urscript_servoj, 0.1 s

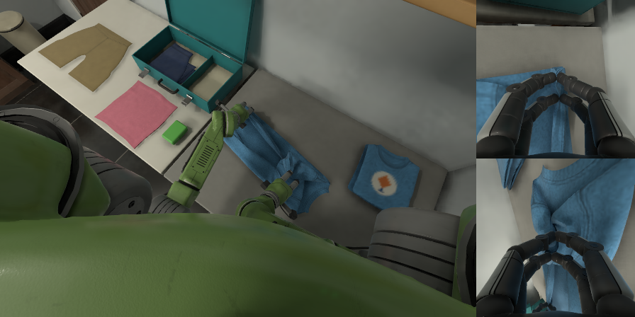R joints -75 -57 50 98 78 138 50, 287 -138 830, 63 -46 -62, -50 37 -78, 0, tips 18 -5 146, 18 5 145, -18 0 145, -18 -14 145. L joints -15 -34 54 77 160 62 -38, 546 81 813, 68 -15 -72, 55 -54 63, 0, tips 18 8 147, 18 -6 146, -18 -2 144, -18 14 145. Torso joints 689. Base. Camera 85 10 1509, 34 7 -94, 20 -98 0
servoj([-1.3049, -0.9897, 0.8794, 1.7187, 1.3535, 2.4074, 0.8649]) # right
rq_move(255) # right
set_thumb([0.018, -0.005, 0.146]) # right
set_index([0.018, 0.005, 0.145]) # right
set_middle([-0.018, 0.000, 0.145]) # right
set_ring([-0.018, -0.014, 0.145]) # right
servoj([-0.2650, -0.5950, 0.9489, 1.3455, 2.8012, 1.0887, -0.6581]) # left
rq_move(255) # left
set_thumb([0.018, 0.008, 0.147]) # left
set_index([0.018, -0.006, 0.146]) # left
set_middle([-0.018, -0.002, 0.144]) # left
set_ring([-0.018, 0.014, 0.145]) # left
set_torso([0.689])
set_base([0.000, 0.000, 0.0000])

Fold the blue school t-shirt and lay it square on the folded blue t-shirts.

servoj([-1.3136, -0.9788, 0.8763, 1.7010, 1.3468, 2.4159, 0.8680]) # right
set_thumb([0.018, 0.019, 0.131]) # right
set_index([0.018, -0.029, 0.123]) # right
set_middle([-0.018, -0.030, 0.122]) # right
set_ring([-0.018, 0.017, 0.127]) # right
servoj([-0.2642, -0.5993, 0.9373, 1.3503, 2.8104, 1.0588, -0.6479]) # left
set_thumb([0.018, -0.020, 0.131]) # left
set_index([0.018, 0.028, 0.123]) # left
set_middle([-0.018, 0.029, 0.123]) # left
set_ring([-0.018, -0.017, 0.127]) # left
set_base([0.000, 0.000, 0.0003])
